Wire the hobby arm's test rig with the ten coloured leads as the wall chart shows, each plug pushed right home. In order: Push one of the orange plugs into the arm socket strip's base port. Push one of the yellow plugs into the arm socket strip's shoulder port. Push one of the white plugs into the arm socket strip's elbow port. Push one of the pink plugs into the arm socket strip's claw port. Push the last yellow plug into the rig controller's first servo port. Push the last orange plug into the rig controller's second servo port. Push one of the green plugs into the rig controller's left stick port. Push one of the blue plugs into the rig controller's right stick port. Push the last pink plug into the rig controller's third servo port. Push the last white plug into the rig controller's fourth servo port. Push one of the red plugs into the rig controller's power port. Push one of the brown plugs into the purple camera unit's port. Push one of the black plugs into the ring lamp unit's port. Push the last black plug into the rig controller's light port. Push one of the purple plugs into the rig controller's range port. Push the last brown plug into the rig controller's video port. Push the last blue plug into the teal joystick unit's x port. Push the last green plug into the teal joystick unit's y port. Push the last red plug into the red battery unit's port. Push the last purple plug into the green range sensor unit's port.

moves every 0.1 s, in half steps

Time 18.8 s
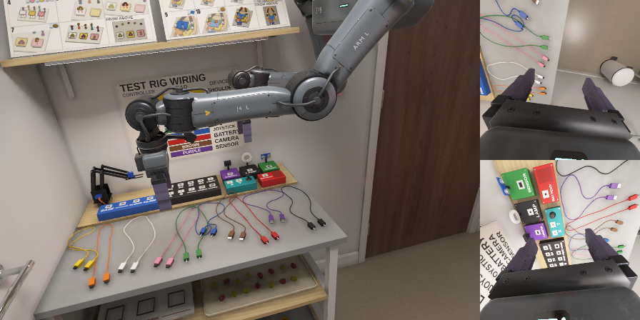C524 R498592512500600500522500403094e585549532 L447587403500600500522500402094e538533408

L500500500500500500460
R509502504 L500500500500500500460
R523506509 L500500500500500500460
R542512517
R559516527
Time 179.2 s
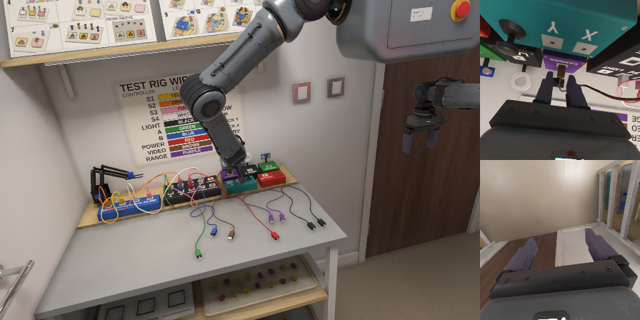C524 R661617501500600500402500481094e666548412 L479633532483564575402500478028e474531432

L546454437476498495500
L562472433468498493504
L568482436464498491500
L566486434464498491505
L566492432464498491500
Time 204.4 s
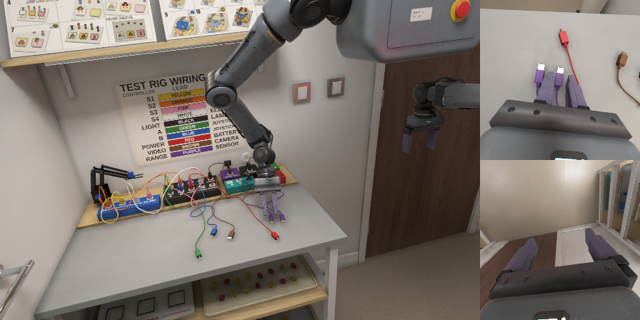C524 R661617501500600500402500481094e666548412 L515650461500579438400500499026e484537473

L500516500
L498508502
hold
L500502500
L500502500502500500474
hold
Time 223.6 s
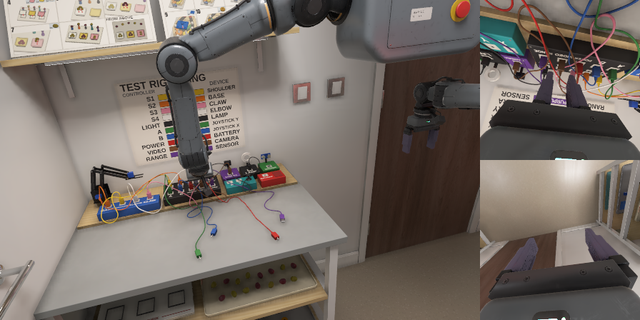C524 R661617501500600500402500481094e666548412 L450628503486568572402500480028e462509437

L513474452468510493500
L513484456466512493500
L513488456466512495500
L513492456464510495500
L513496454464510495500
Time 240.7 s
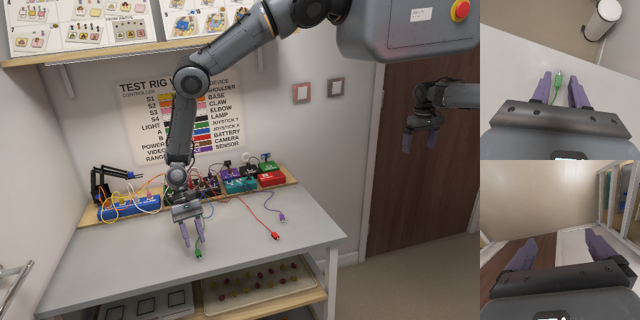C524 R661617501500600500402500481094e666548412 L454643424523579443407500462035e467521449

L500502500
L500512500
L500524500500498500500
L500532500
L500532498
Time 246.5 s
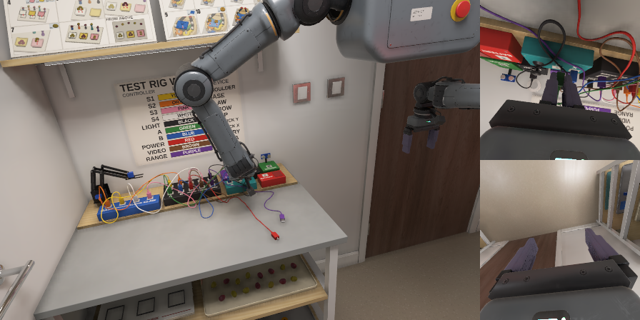C524 R661617501500600500402500481094e666548412 L486635512483562577402501478015e469525439

L500500498
L502500510
L503500522e500502516
L503500528
L501498528
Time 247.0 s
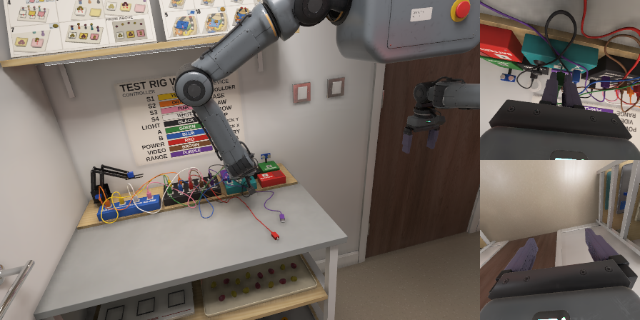C524 R661617501500600500402500481094e666548412 L487635515483562577402501478015e469526442

L502500520
L502500514
L502500510
hold
hold
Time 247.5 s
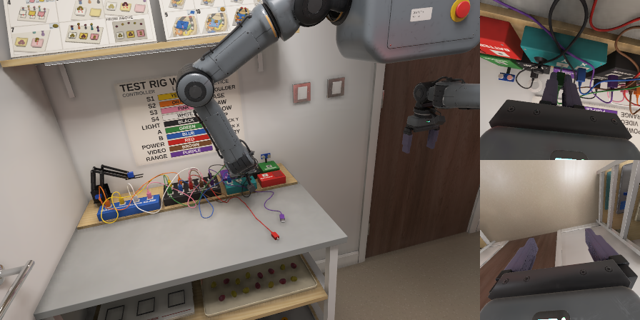C524 R661617501500600500402500481094e666548412 L487635519483562577402501478015e470526443

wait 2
L500502498
L500506498
L500510500
L500510500
L500512498
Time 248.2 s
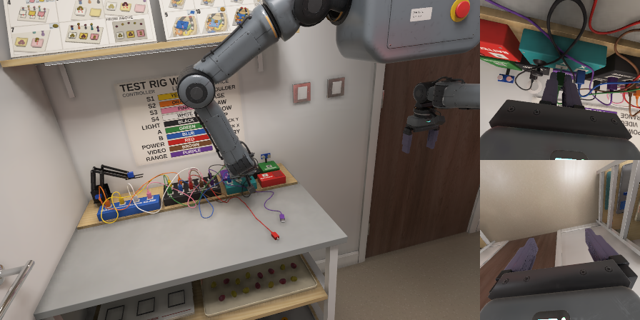C524 R661617501500600500402500481094e666548412 L487636519483561577402500478015e471527443

L502514498
L502514498
L502514498
L502516498
L502518498
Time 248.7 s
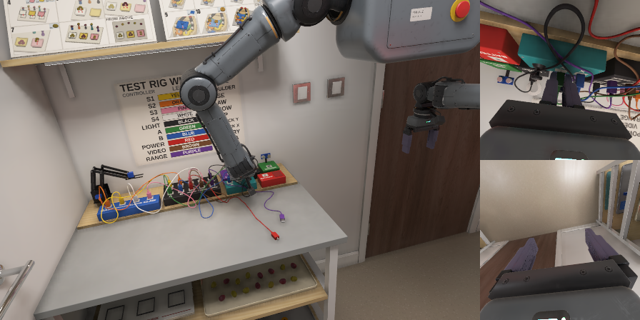C524 R661617501500600500402500481094e666548412 L487638519483561578402501478015e472529443

hold
L502506498
L502502498
hold
hold
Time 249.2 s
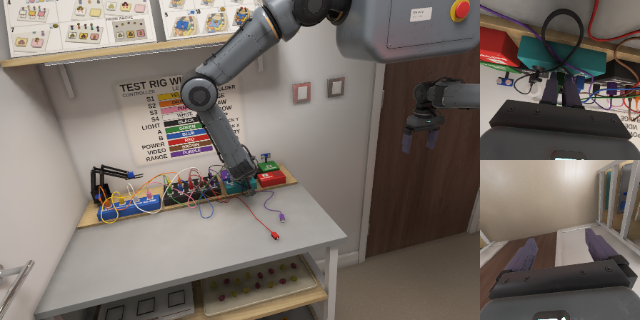C524 R661617501500600500402500481094e666548412 L487639519483561577402500478015e472530444

L502500498498500500513
hold
hold
hold
hold
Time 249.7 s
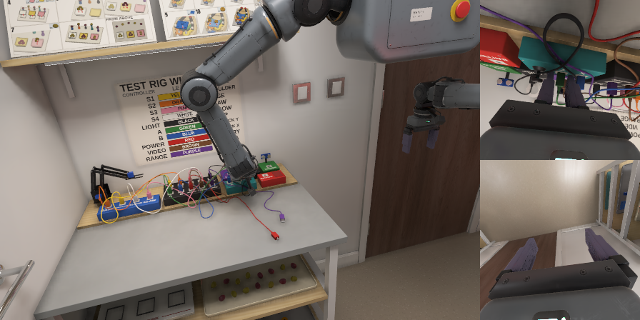C524 R661617501500600500402500481094e666548412 L487639519483561577403500478025e472529444

hold
L498496498
L500482490
L505466478498500500500
L511450460492500498500
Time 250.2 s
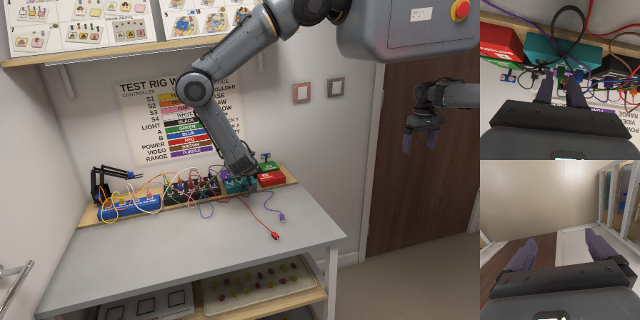C524 R661617501500600500402500481094e666548412 L488635516483562576403500478028e470526442

L517442444482498496503
L520456436474496493500
L522474437468496491504
L523484439464496489500
L523488441462496489500
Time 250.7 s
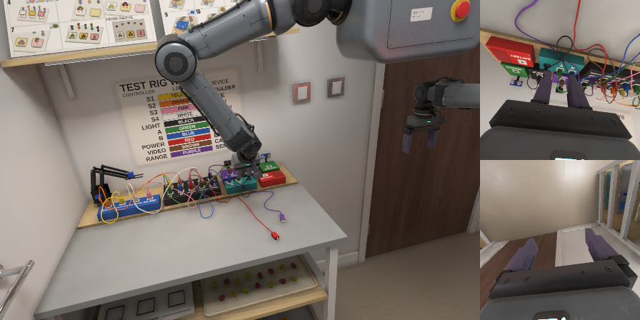C524 R661617501500600500402500481094e665548412 L493625499485580558403501475032e462508435

L523494439462496489500
L524498437464496489500
L524504435464494489500
L524508435464494489500
L524514435462494489500
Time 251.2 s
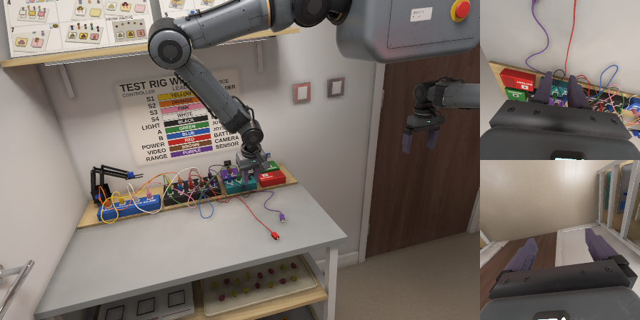C524 R661617501500600500402500481094e666548412 L500624480493597524405501469032e460499434

L524518433462494489503
L524520433462496487500
L524522433462494487500
L524524433464494487500e505528526
L526526433464494487500
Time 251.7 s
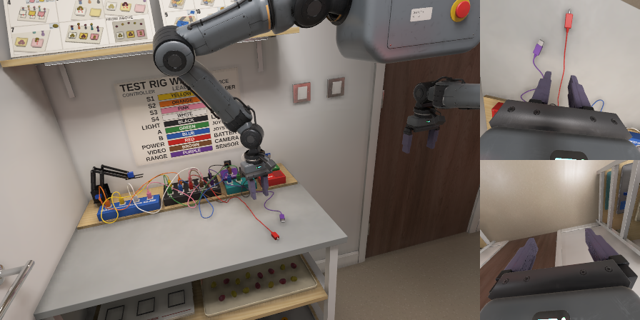C524 R661617501500600500402500481094e666548412 L507630461505599490406501465035e461504438

L524526433464494487500
L526528431464494485500
L526526433464494485500
L524526435464496485500
L519526444468496487500
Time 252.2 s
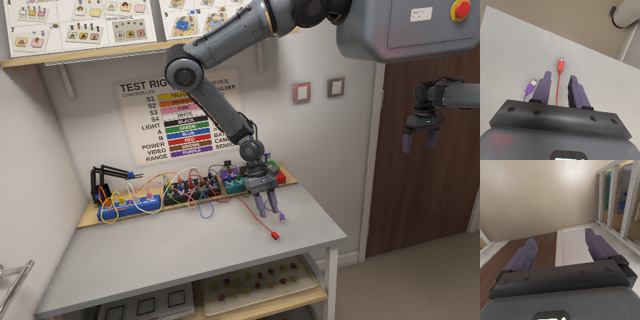C524 R661617501500600500402500481094e666548412 L513637445517591462408501460035e464515444

L517526456472496489500
L511524472476498489500
L506522484482500492500
L502516494488500496500
L500510498492500498500
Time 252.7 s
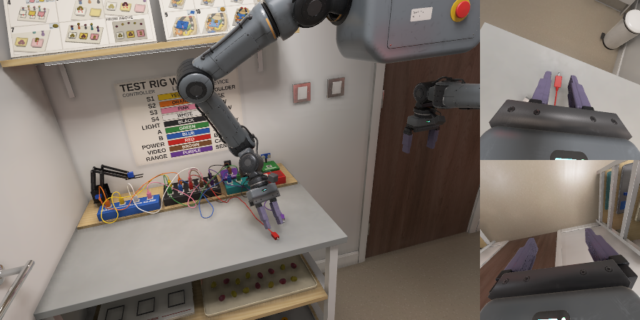C524 R661617501500600500402500481094e666548412 L516643437525580445409500458035e469525449

L500506502
hold
hold
L500502500
L500512502500498500500
L500524502500496500500
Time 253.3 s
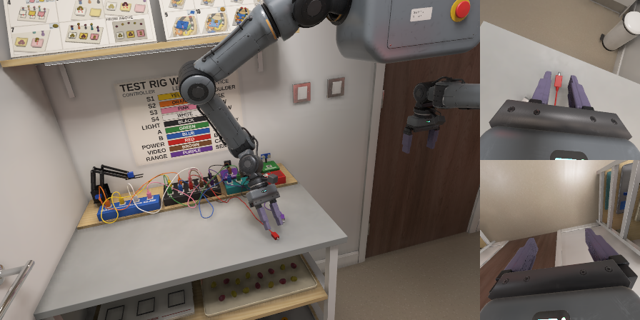C524 R661617501500600500402500481094e666548412 L516644438526579444409500458035e470526450

L500532502500496500500
L500532500500496500500
L500526500
L500516500e506506510
L500508500
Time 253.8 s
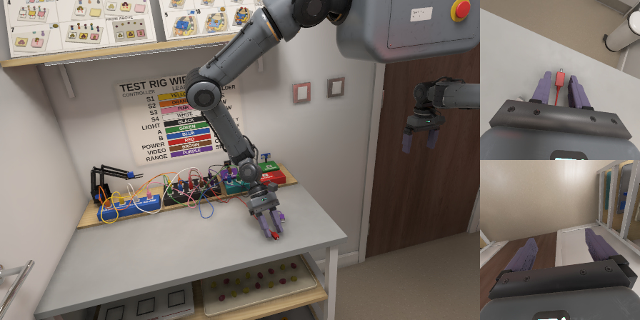C524 R661617501500600500402500481094e666548412 L516651438528579445410500455035e473531452

hold
hold
L500502502500500500465
hold
hold
L500502502502500500500
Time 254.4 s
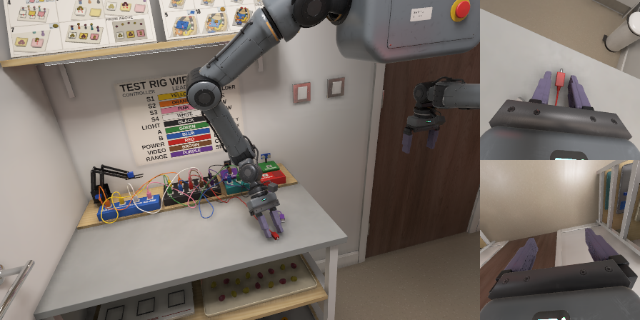C524 R661617501500600500402500481094e666548412 L516652438528578444410500456035e473531453

hold
hold
hold
hold
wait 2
L502490500506500502500
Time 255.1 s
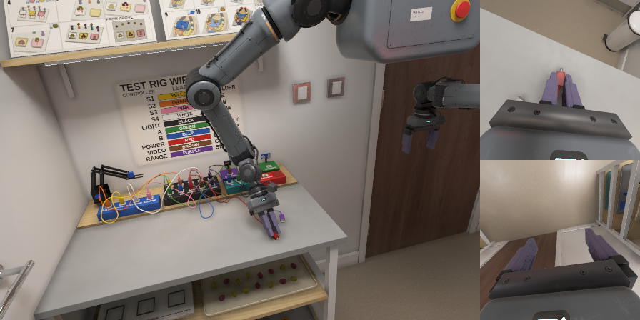C524 R661617501500600500402500481094e666548412 L516652438527579445410500456015e473531453

L502476502514500506500
L498458504520500510500
L498448514526502513500
L501448536532502515500
L503454558534504515500
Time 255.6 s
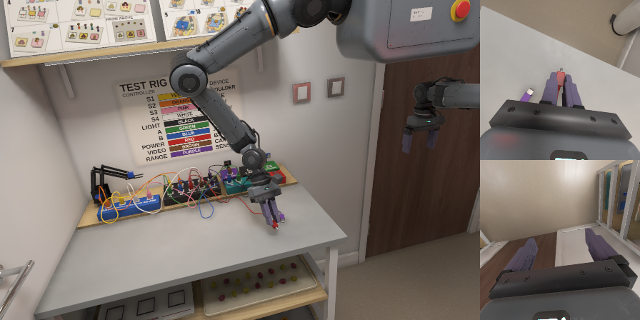C524 R661617501500600500402500481094e665548412 L516641442518591462410500457015e465518444

L500462576532506515500
L500466584532506515500
L500468586534506513500
L500468588534508513500
L500468588534506513500
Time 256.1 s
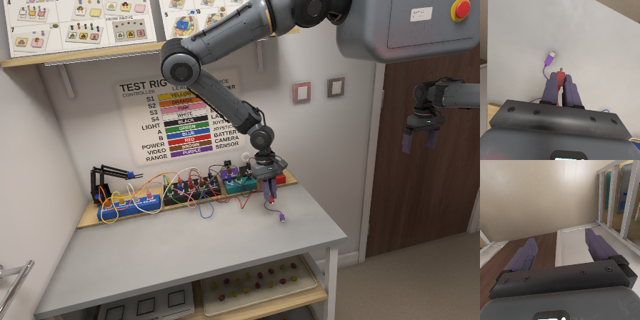C524 R661617501500600500402500481094e666548412 L516631464504600492407500463015e463511442

L502470588534506513500
L500474584534506513500
L500478584536506513500
L500480582536506513500e500502502
L500484578536506511500
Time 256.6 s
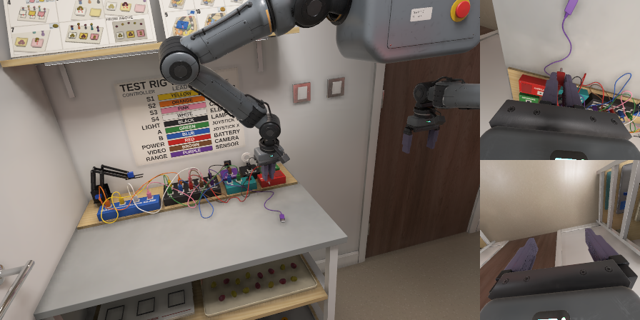C524 R661617501500600500402500481094e666548412 L516624488492597524405500468015e463510441

L500488578536508511500
L500492574536506511500
L500496574536506511500
L500500572536506511500
L498502572536506511500
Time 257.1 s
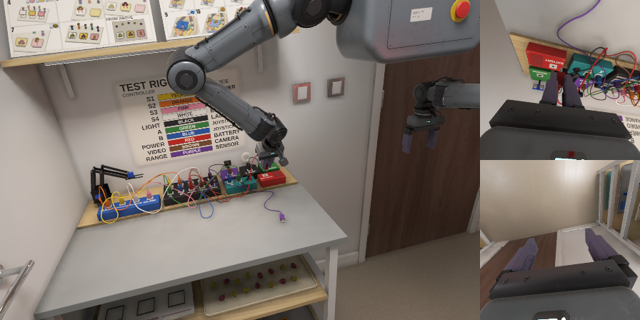C524 R661617501500600500402500481094e666548412 L516622509485583554404500474015e466519443

L498504568536506509500e529554523
L501514562534506509500e533554527
L501526556530504507500e537556525
L503538538520504504500e534550519
L502544518512502502500e530540515
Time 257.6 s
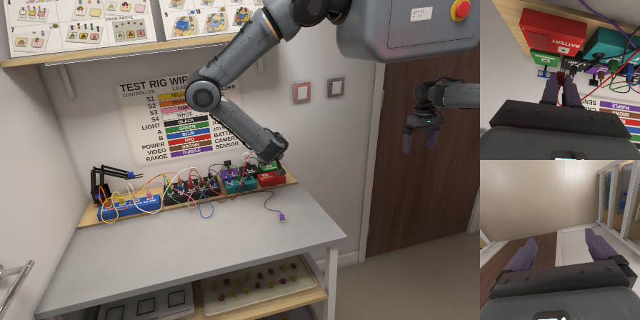C524 R661617501500600500402500481094e666548412 L516627524483564575403500478015e474533450

L500536506
L500522502
L500512500
L500504500
hold
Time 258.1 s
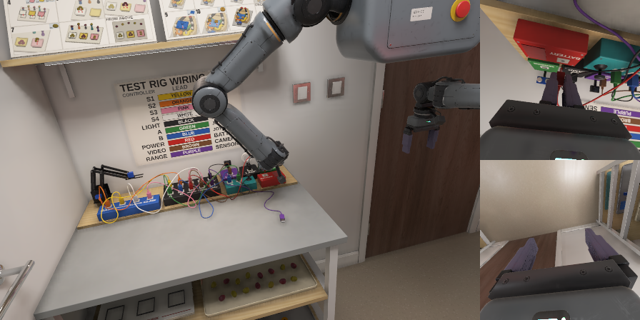C524 R661617501500600500402500481094e666548412 L516633525483562577402501478015e477537451

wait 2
L500502500
L500506500
L500510500
L500510500
L500510500
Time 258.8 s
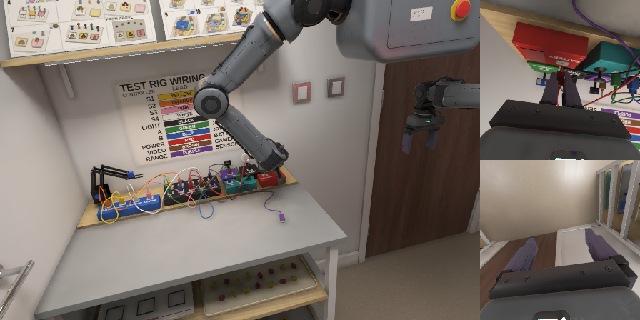C524 R661617501500600500402500481094e666548412 L516634525483562577402501478015e478537451

L500510500
L500510500
L500510500
L500510500
L502512498
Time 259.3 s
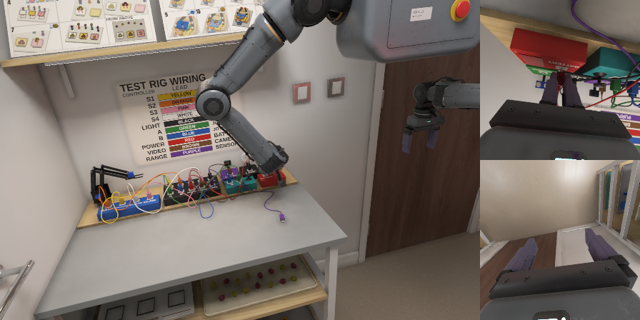C524 R661617501500600500402500481094e666548412 L516637525483562577403501478015e480539451

L502514498
L502516498
L502516498
L502520498
hold
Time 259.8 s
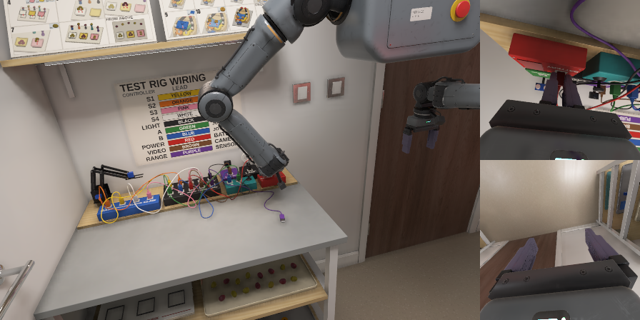C524 R661617501500600500402500481094e666548412 L516639525483561577403501478015e481540451

L500506498
L500502498
hold
hold
L502502498498500500513
hold
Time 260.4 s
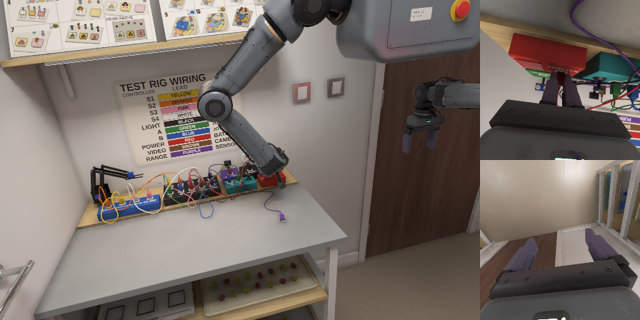C524 R661617501500600500402500481094e666548412 L516639525483562577403500478015e480540451

hold
L500502498500500500500
L500496498
L502480490
L505464478498502500500
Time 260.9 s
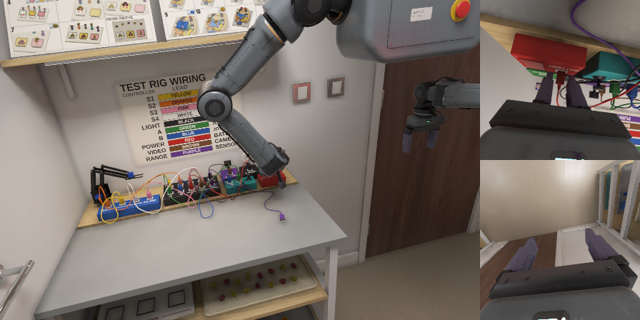C524 R661617501500600500402500481094e666548412 L516637524483562577403500478028e480539450

L507450462490502498500
L507444450482502496503e454444481
L507456448474504493500e454436485
L507474452468506493504
L509484454464506493500
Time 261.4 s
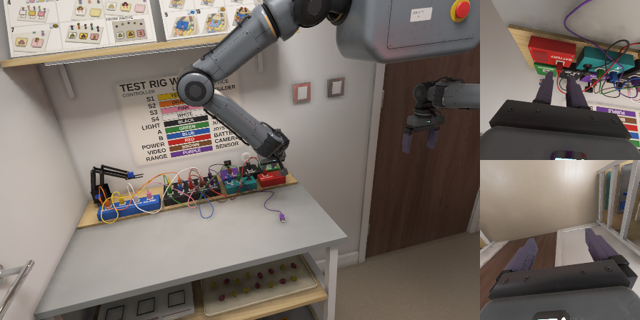C524 R661617501500600500402500481094e665548412 L518625512488576564402500481028e469525445

L509488452462506493505
L507492452462506493500
L505498450462506493500
L505504450462506493500
L505510448462506495500
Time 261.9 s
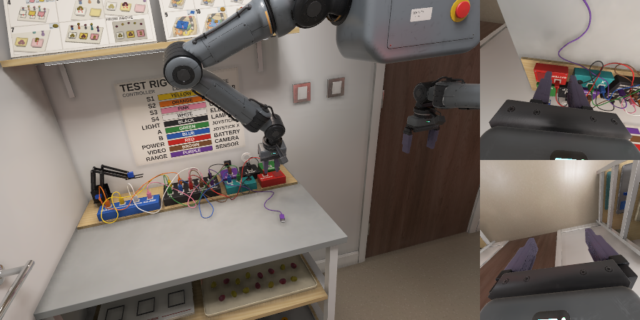C524 R661617501500600500402500481094e666548412 L520624498496594534401501486033e463513444

L505514448462506495500
L505516448460506495500
L505520448460504497500
L507524448460504497500e515528544
L507526446460506497500e519530546
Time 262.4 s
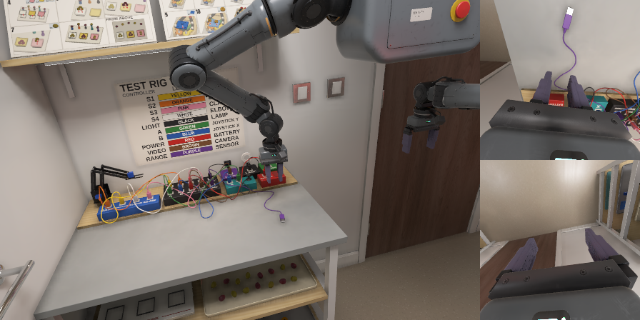C524 R661617501500600500402500481094e666548412 L522628483501600500400501492033e465517452

L505526448462506499500
L505526446460506499500
L507526446460506499500
L507526448462506499500
L507526450462504499500
